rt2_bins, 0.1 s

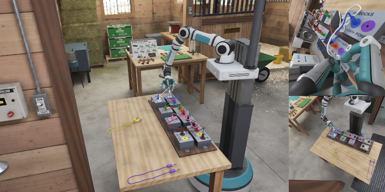R 473 -141 110, 1 85 -52, -27 -50 -82, 30, tips 0 28 99, 26 -8 109, 15 13 148, -10 17 149, -26 -8 108. Base. Camera 694 1640 891, 0 -91 -42, -100 2 -5

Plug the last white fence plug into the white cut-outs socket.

0 128 128 126 128 128 128 232 128 128 128 128 128 128 128 128 128 128 128 128 128 128 128 128 128 128
